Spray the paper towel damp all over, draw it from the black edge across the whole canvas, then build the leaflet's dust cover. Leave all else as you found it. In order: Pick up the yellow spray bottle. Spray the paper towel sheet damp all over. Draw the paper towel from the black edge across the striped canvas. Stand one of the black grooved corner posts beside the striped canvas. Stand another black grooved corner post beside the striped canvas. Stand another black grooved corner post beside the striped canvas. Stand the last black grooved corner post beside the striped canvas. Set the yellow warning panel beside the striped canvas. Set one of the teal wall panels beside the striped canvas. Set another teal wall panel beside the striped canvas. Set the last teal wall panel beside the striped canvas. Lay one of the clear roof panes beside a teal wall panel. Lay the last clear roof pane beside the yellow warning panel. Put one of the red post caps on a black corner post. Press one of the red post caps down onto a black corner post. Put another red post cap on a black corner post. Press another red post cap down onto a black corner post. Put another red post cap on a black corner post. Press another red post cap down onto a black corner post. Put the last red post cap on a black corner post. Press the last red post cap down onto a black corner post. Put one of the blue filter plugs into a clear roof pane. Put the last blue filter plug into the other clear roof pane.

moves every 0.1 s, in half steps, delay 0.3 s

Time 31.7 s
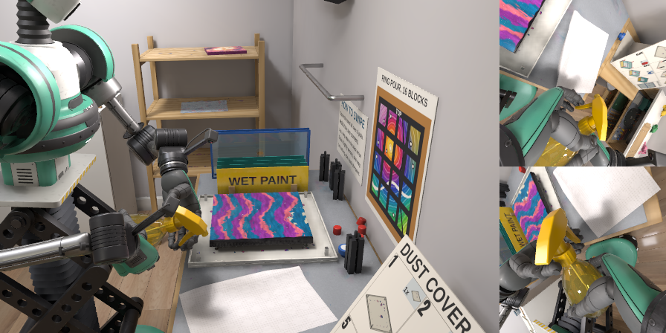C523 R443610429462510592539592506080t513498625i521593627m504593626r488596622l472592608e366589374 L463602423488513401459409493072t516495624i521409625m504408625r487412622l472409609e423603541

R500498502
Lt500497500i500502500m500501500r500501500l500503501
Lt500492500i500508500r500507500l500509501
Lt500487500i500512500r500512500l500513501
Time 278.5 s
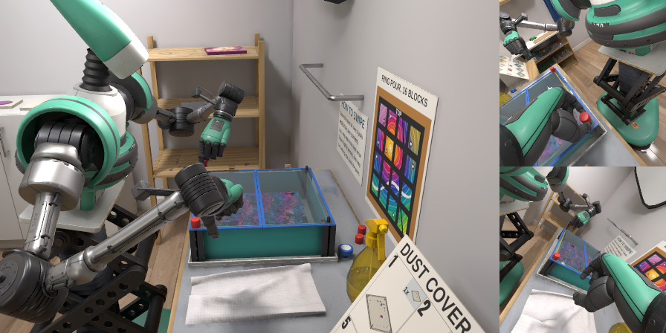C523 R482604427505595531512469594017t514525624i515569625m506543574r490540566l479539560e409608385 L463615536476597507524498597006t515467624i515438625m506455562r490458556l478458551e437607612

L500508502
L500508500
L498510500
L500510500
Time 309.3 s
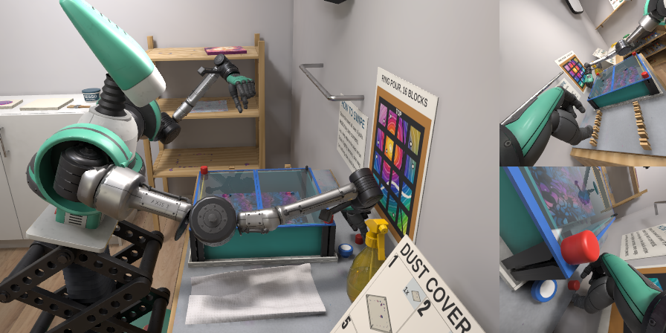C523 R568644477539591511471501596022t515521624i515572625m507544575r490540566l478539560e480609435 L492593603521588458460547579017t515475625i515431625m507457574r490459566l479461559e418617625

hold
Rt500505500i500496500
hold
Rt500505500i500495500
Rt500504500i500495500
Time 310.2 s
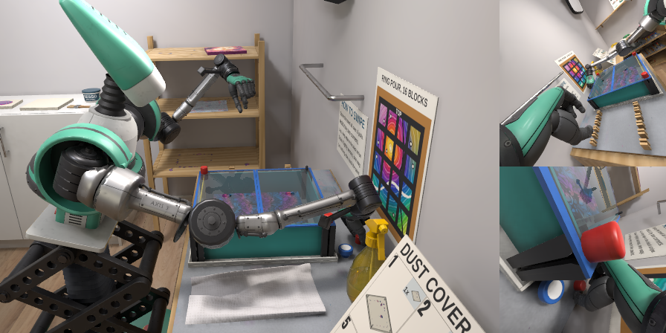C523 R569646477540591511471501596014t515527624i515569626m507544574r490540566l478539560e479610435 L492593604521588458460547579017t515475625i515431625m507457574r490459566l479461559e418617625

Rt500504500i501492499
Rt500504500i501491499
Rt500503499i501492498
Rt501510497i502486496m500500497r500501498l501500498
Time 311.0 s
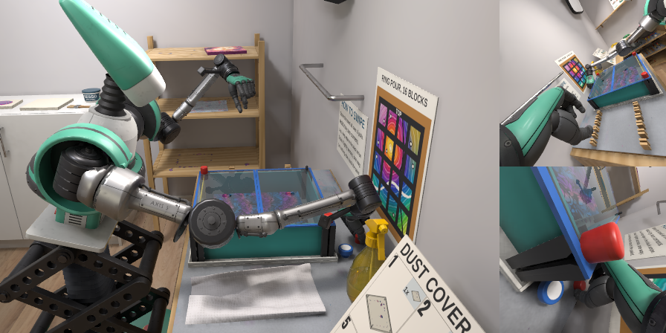C523 R568646477540591512471500596007t515531624i515563626m507544574r490540565l478539559e479610435 L492593604521588458460547579017t515475625i515431625m507457574r490459566l479461559e418617625

Rm500500497r500500497l500500498
Rm500500497r500500497l500500498
hold
R500486500m500500497r500501497l500501498
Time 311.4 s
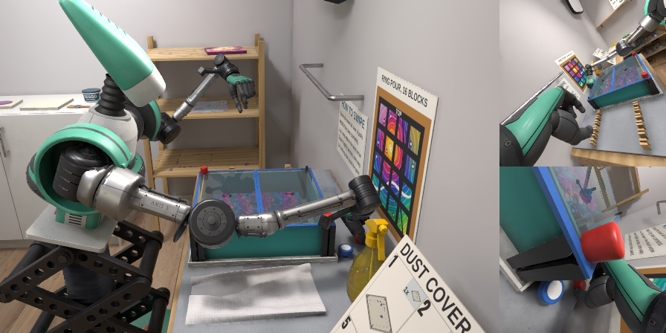C523 R568646477540591512471500596006t515532624i515562626m507544569r490540561l479539556e479610435 L492593603521588458460547579017t515475625i515431625m507457574r490459566l479461559e418617625

R500460502
R492430519500498500500t501515496i503483495m500500497l500501498
R480416543500494500500t501509498i502489497m500500497r499501499l500501498
R472412566500492500500t501508498i502490497m500501498e510474512
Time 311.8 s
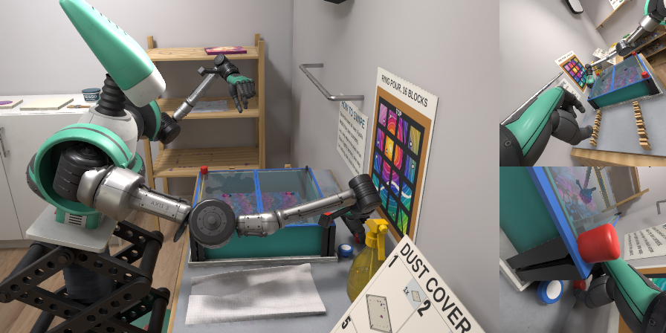C523 R568644477539591511471501596006t515532624i515562626m507544566r490541558l479540553e479610435 L492593603521588458460547579017t515475625i515431625m507457574r490459566l479461559e418617625

R467416577500490502500t501509497i501491497r500502499e511470520
R465420581500490502500
R462424585499490504500r500501500
R459432588499488504500
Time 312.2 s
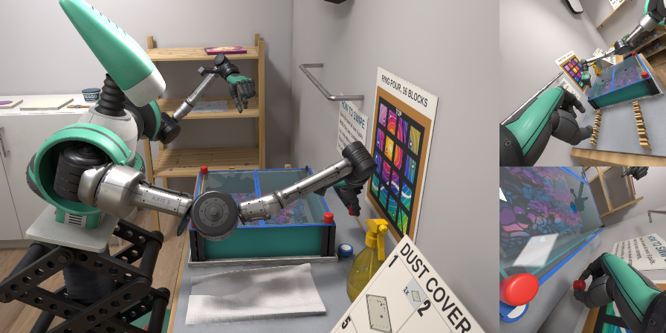C523 R564627487539591513467501594007t515531625i516562626m507545563r490542557l478541551e481605436 L492593603521588458460547579017t515475625i515431625m507457574r490459566l479461559e418617625

R456446596500488502500
R455464602500488502500
R454484605501486504500
R452500605501486504500
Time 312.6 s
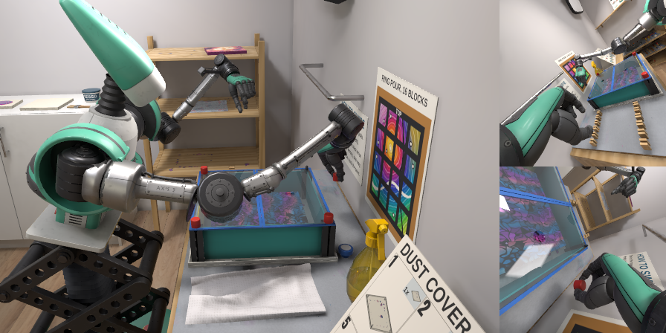C523 R555611508536592516459501591007t515531624i515562626m507545563r490543556l478541551e484598446 L492593603521588458460547579017t515475625i515431625m507457574r490459566l479461559e418617625

R453512603500488502500e497494548
R462520583500490500500e498490530
R479528549502494500500t501510497i502489497e500496510
R490530521t501512497i502488496e502506500
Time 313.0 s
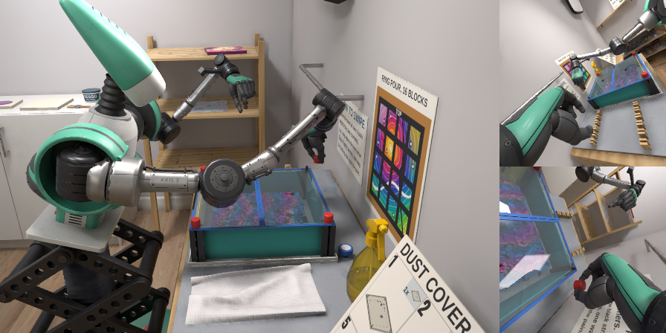C523 R546610528532593518451500587007t515532624i515562626m507545563r490543556l478541551e484596455 L492593604521588458460547579017t515475625i515431625m507457574r490459566l479461559e418617625

R497522508t501510498i502489497e503506496
R497510504500498500500t501509498i501490497e500502500
hold
R498502500
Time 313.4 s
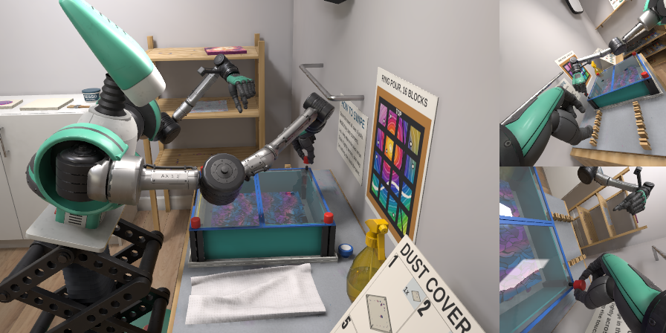C523 R542616538531593520448499585007t515531624i516562626m507545563r490543556l478541551e483596459 L492593603521588458460547579017t515475625i515431625m507457574r490459566l479461559e418617625

hold
hold
hold
R500498500
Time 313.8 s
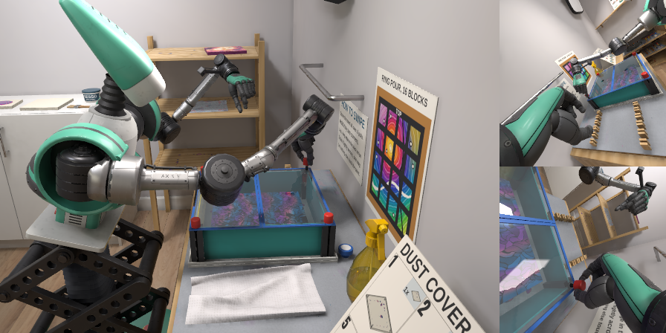C523 R542617538531593520447500585007t515531624i515562626m507545563r490543556l478541551e483596459 L492593604521588458460547579017t515475625i515431625m507457574r490459566l479461559e418617625

R500500500
R498504498503500496500
R498508498503500494500
R500508498
R500510500
R498512500
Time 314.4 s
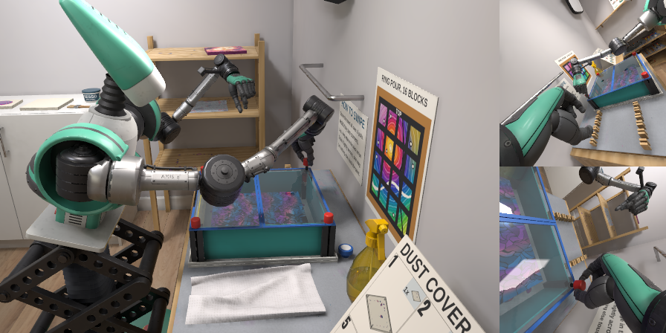C523 R542617538532592521447500585007t515531624i515562626m507545563r490543556l478541551e483598457 L492593604521588458460547579017t515475625i515431625m507457574r490459566l479461559e418617625

R500498500t501512497i502489497
Rt502514496i502488497
Rr500500499
Rt501513496i502487496
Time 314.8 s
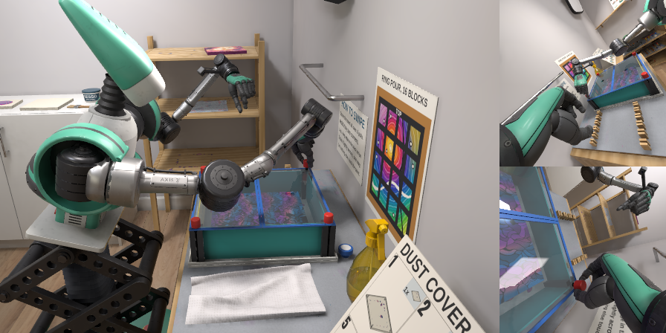C523 R542618538533592521447500585007t515531624i515562626m507545563r490543556l478541551e483599457 L492593603521588458460547579017t515475625i515431625m507457574r490459566l479461559e418617625

hold
hold
R500498500t501510497i501490497l500501500
R498494500t501509498
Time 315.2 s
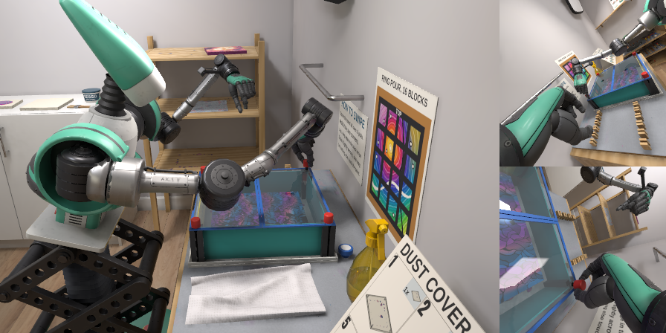C523 R542618538533592521447500585007t515532624i515562626m507545563r490543556l478541551e483598457 L492593603521588458460547579017t515475625i515431625m507457574r490459566l479461559e418617625

R498494502
R500494500r500500501l501500501
R500496500
hold
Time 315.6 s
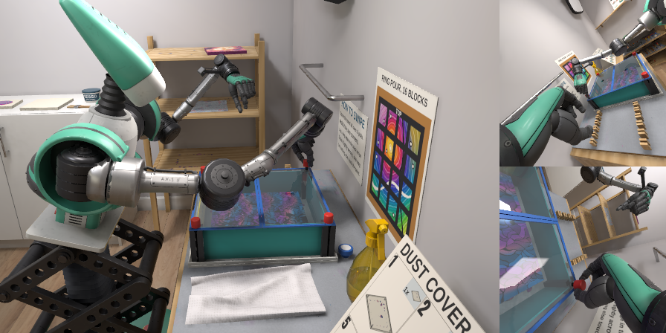C523 R542617538533592521447500585007t515532624i515562626m507545563r490543556l478542551e483598457 L492593603521588458460547579017t515475625i515431625m507457574r490459566l479461559e418617625

hold
hold
R500502500500502498500
R500504500
R500506500
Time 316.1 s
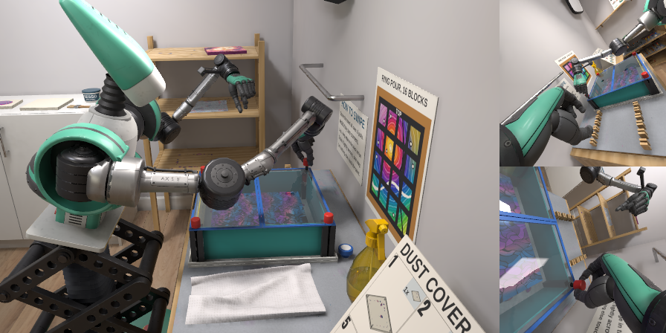C523 R542617538533592521447500585007t515532625i515562626m507545563r490543557l479542552e483598457 L492593603521588458460547579017t515475625i515431625m507457574r490459566l479461559e418617625

R500508500
R498508500
R498508500
R500508498
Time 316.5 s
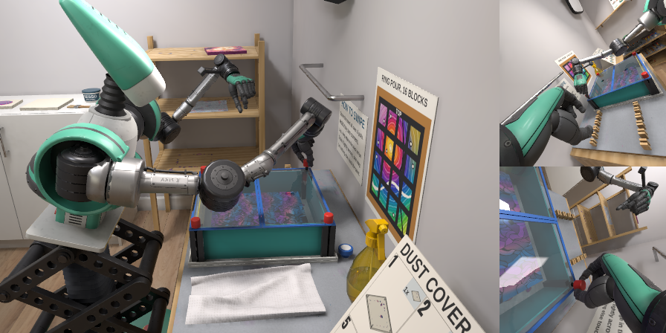C523 R542618538534592521448500585007t515532625i515562626m507545563r490543557l479542552e483599457 L492593603521588458460547579017t515475625i515431625m507457574r490459566l479461559e418617625

R500510498
R500508500
hold
hold
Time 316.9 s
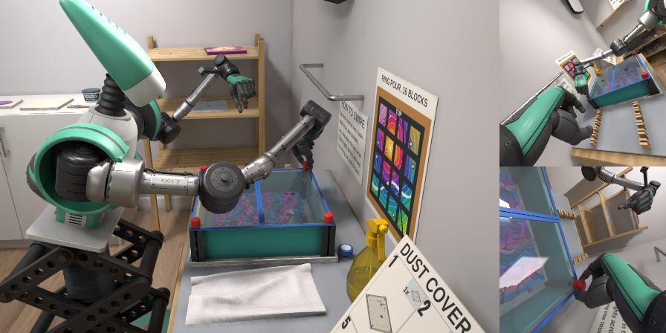C523 R542620538534592521448500585007t515532625i515562626m507545563r490543557l479542552e483600457 L492593604521588458460547579017t515475625i515431625m507457574r490459566l479461559e418617625

hold
Rt501505499i501495499
Rt500501500i500499500
Rt500499500i500501500
Rt500498500i500501500
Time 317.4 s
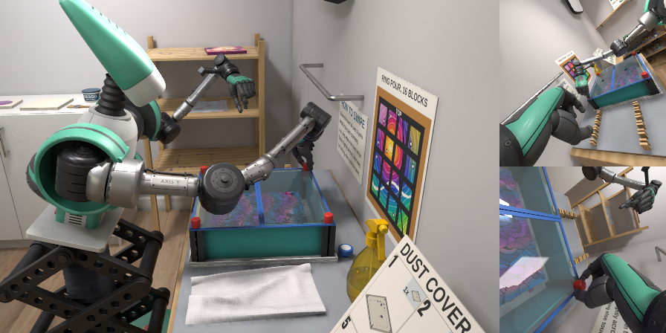C523 R542620538534592521448500585007t515532625i515562626m507545563r490543557l479542552e483600457 L492593603521588458460547579017t515475625i515431625m507457574r490459566l479461559e418617625

Rt500498500i500502500
Rt500497500i500503500
Rt500495500i500506499m500498503r500499502l500499501
Ri500504499m500499504r500500504l500498505
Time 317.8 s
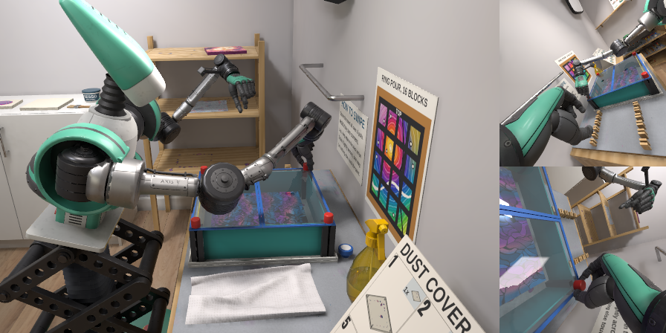C523 R542620538534592521448500585010t515530625i515564626m507545563r490543557l479542552e483600457 L492593603521588458460547579017t515475625i515431625m507457574r490459566l479461559e418617625

Rm500498508r500498505l500499503
Rm499500506r500500504l501497504
Ri500499500m499500506r500500502l501498503
Ri500499500r500500502
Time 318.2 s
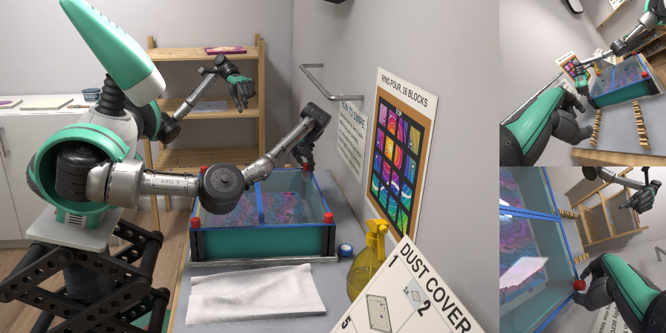C523 R542620538534592521448500585016t515525625i515569626m507544566r490542560l478540554e483600457 L492593603521588458460547579017t515475625i515431625m507457574r490459566l479461559e418617625

Rr500500502
Rm500500501l500500501
Rr500499502
R498486500l500501501
R500460500500504502500
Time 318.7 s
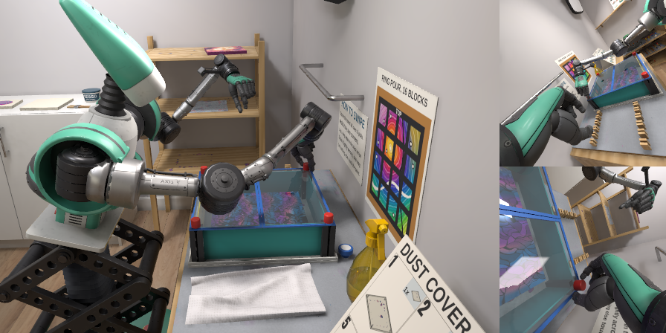C523 R542620538534592521448500585017t515524625i515569626m506543573r490542564l479538558e483600457 L492593603521588458460547579017t515475625i515431625m507457574r490459566l479461559e418617625

R501450504501514508500m500501501l500501501
R502464509503528517500
R504482511506540523500
R506488513505544525500
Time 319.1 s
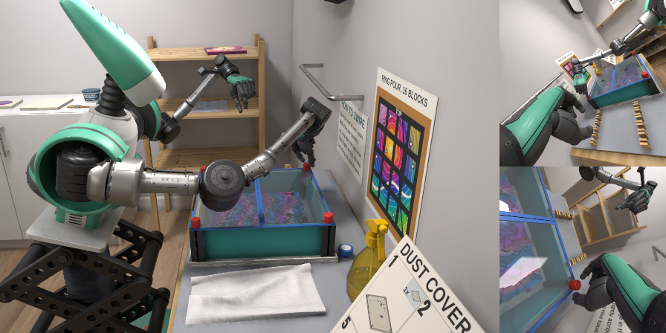C523 R542615538533592520450499586017t515524625i515569626m506543573r490540566l479539559e483598457 L492593603521588458460547579017t515475625i515431625m507457574r490459566l479461559e418617625

R508492514505546525500
R506492513506544523500
R506492511506544523500
R506492511506542523500
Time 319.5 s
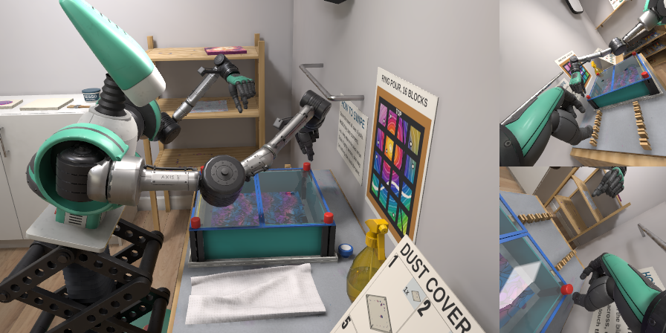C523 R543612540522596515477490597017t515524625i515569626m506544574r490540566l479539560e483596458 L492593603521588458460547579017t515475625i515431625m507457574r490459566l479461559e418617625

R504498509504538521500
R502504509503530517500e501500494
R501512504502520511500
R502520502
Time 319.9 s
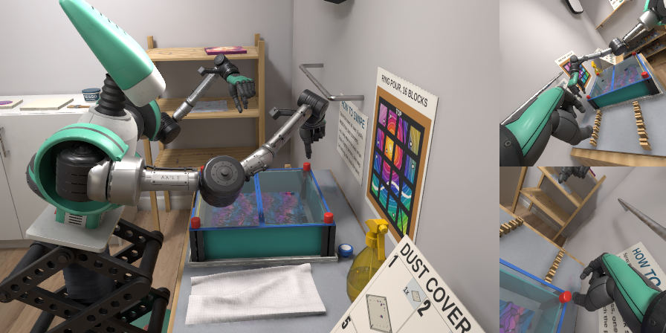C523 R544610543510598515510484598017t515524625i515569626m506544574r490540566l479539560e483597459 L492593603521588458460547579017t515475625i515431625m507457574r490459566l479461559e418617625

R500522500
R500512500500500500500
hold
hold
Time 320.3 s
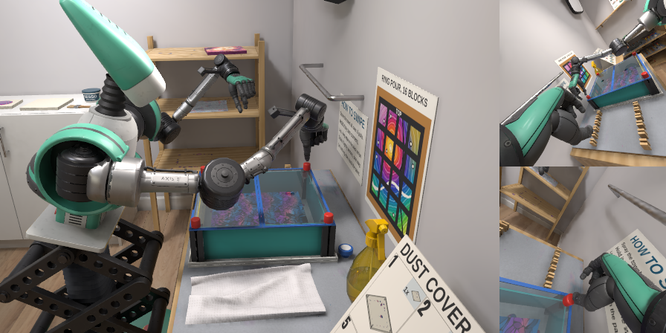C523 R544614544505599515523484596017t515524625i515569626m506544574r490540566l479539560e483598458 L492593603521588458460547579017t515475625i515431625m507457574r490459566l479461559e418617625

hold
R500502500
R500508500
R500514500
R500518500
R500524500t500499500
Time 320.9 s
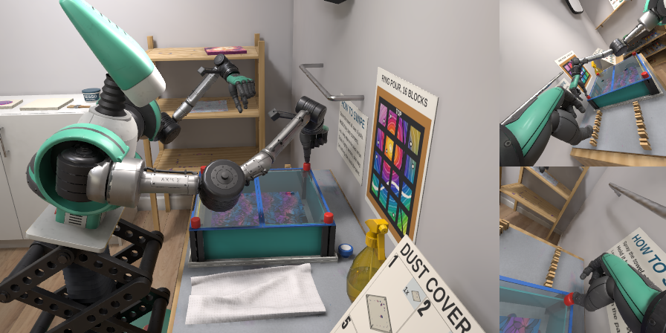C523 R544615544505599515523484596017t515525625i515569626m506544574r490540566l479539560e483599458 L492593603521588458460547579017t515475625i515431625m507457574r490459566l479461559e418617625

R502528500t499498500
R502532500t499497500
R504534501
R504536503t500495502
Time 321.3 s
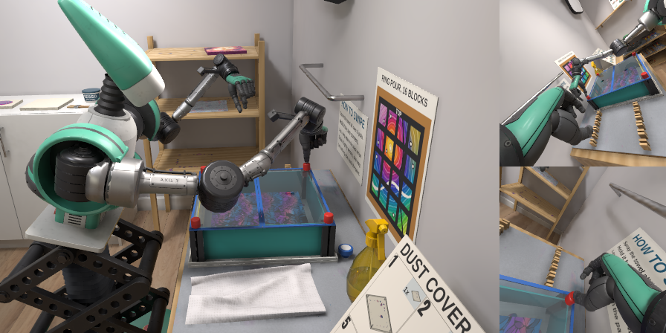C523 R543615544505599515523484596014t515528624i515569626m506544574r490540566l479539560e483599457 L492593603521588458460547579017t515475625i515431625m507457574r490459566l479461559e418617625

R504538503t501494502
Rt501493503
R506540503t501492503
Rt501491503
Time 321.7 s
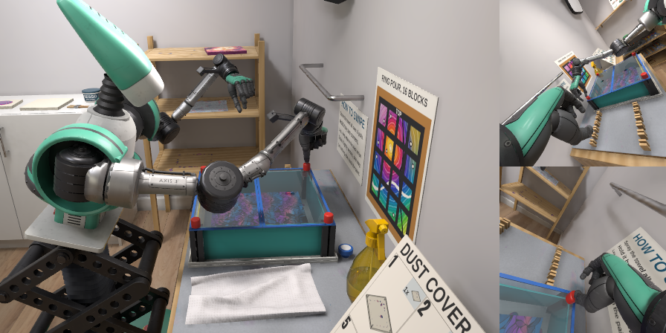C523 R543616543506599515523484596013t514529622i515569626m506544574r490540566l479539560e483600457 L491593603521588458461547579017t515475625i515431625m507457574r490459566l479461559e418617624

Rt501490503
Rt502489503
Rt502488503
R506542503t502488503
R506500501t502487503
R506492501
R504484503t502488502
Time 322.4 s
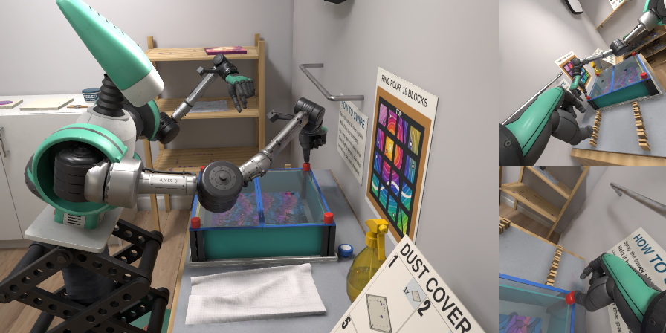C523 R543615543506599515523484596013t514528623i515569626m506544574r490540566l479539560e483600458 L491593603521588458461547579017t515475625i515431625m507457574r490459566l479461559e418617625

R498476498t500501500
R496474497t499506499
Rt499508498
Rt499506498
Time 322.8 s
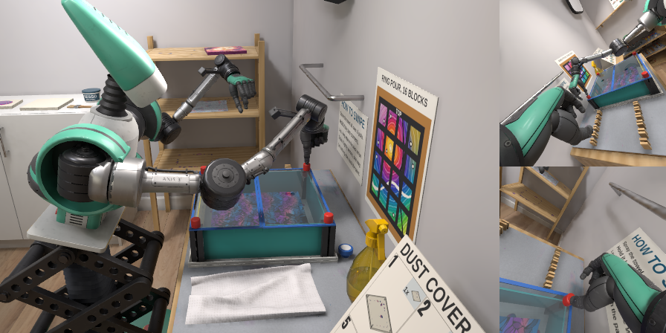C523 R544612544505599515523485596025t516516626i515569626m506544574r490540566l479539560e483598458 L492593604521588458460547579017t515475625i515431625m507457574r490459566l479461559e418617625

hold
hold
R484482499
R466464498
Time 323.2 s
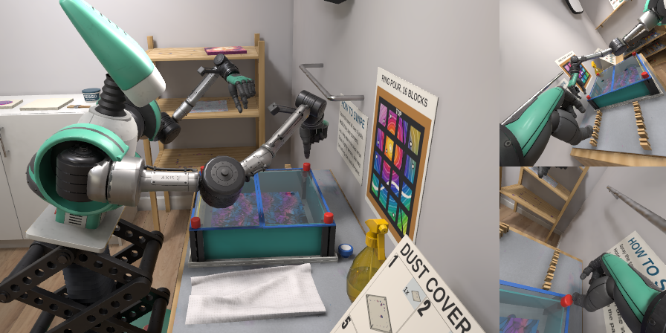C523 R544611544505599515523484596017t515524624i515569626m506544574r490540566l479539560e483597458 L492593604521588458460547579017t515475625i515431625m507457574r490459566l479461559e418617625

R447460498
R440470497
R448480496
R462486499
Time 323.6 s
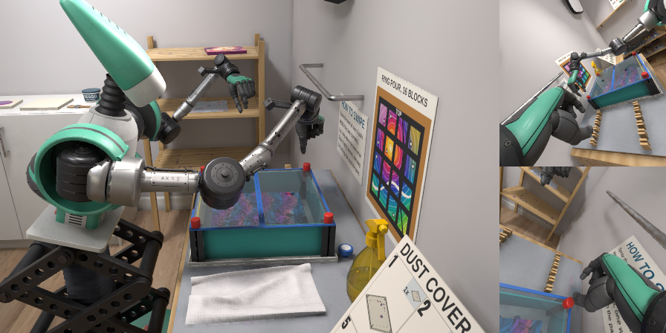C523 R538605544505599515523484596017t515525624i515569626m506544574r490540566l479539560e483597455 L492593604521588458460547579017t515475625i515431625m507457574r490459566l479461559e418617625

R478492500
hold
hold
hold
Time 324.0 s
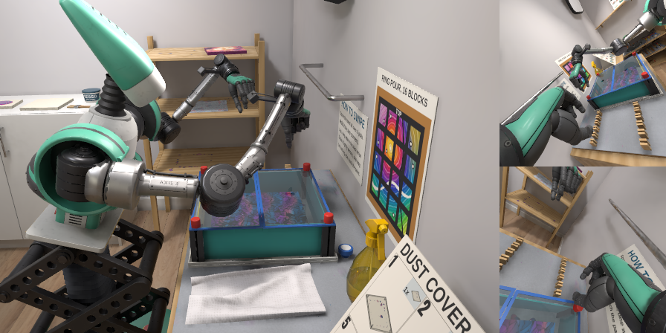C523 R529602543505599515523484596017t515525624i515569626m506544574r490540566l479539560e483599452 L492593603521588458460547579017t515475625i515431625m507457574r490459566l479461559e418617625

B500496500
B498485500
B496470499
B494456499
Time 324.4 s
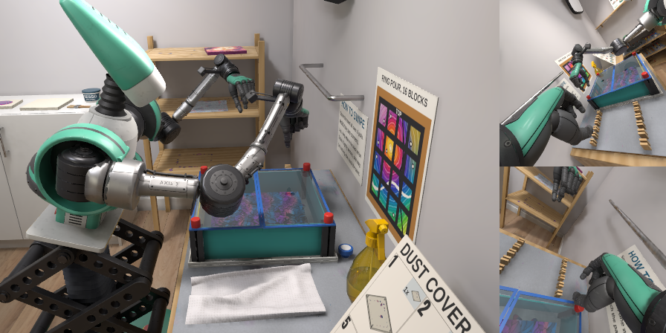C523 R529602543505599515523484596017t515525624i515569626m506544574r490540566l479539560e483599452 L492593603521588458460547579017t515475625i515431625m507457574r490459566l479461559e418617625

B494447499
B493444499
B493447499
B494455499
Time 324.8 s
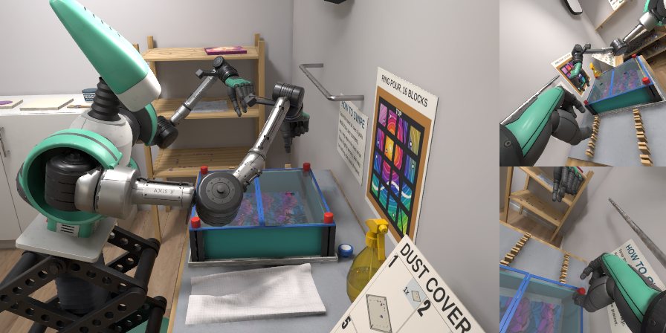C523 R528602529505599515523485596017t515525624i515569626m506544574r490540566l479539560e482599441 L491593590521588457461547579017t515475625i515431625m507457574r490459566l479461559e418617614

B496467499
B498482499
hold
hold
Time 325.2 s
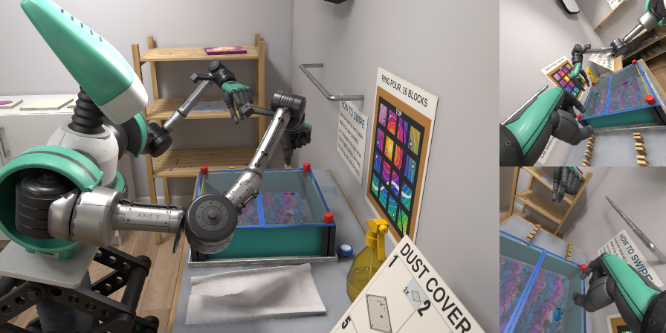C523 R526602505505599515523484596017t515525624i515569626m506544574r490540566l479539560e480599415 L489592566520588458461547579017t515475625i515431625m507457574r490459566l479461559e416617588

hold
hold
hold
hold
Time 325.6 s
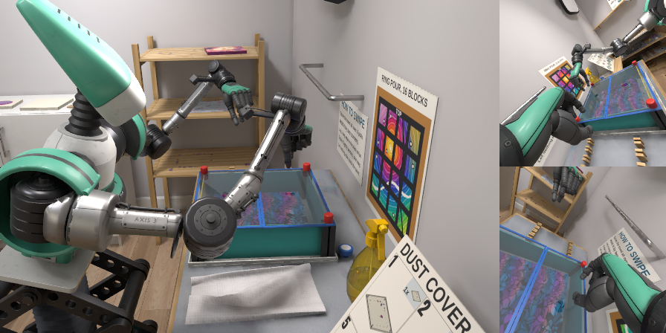C523 R526602505505599515523484596017t515525624i515569626m506544574r490540566l479539560e480599413 L490593566520588458461547579017t515475625i515431625m507457574r490459566l479461559e416617587

hold
hold
hold
hold
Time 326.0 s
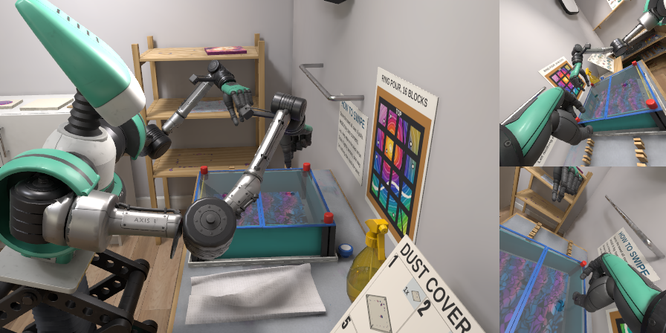C523 R526602504505599515523484596017t515525624i515569626m506544574r490540566l479539560e480599413 L490593565520588458461547579017t515475625i515431625m507457574r490459566l479461559e416617587

R493504470502502498500 L515498472504502501500t499504500i500496501
R487508441504504499500 L534498445508502503500t499510500i500491501
R482512409509506498500 L552496418509504504500i500491500
R477514394511506498500 L561496403511504504500
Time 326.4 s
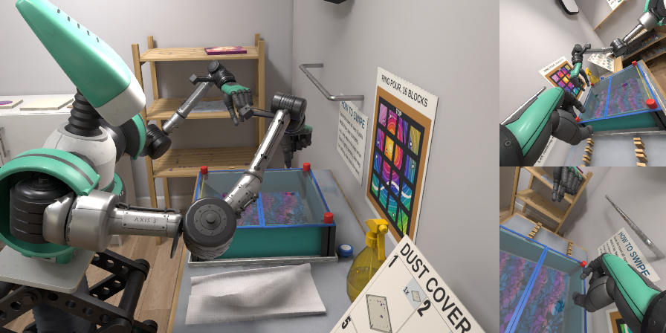C523 R526602504505599515523484596017t515525624i515569626m506544574r490540566l479539560e480599413 L490593565520588458461547579017t515475625i515431625m507457574r490459566l479461559e416617587

R476516388509508498500 L566498398511504504500
R474516387509508498500 L566498398511504504500i500499500
R474518387509506498500 L568498397512504502500
R476518386509506498500 L568496395512504502500
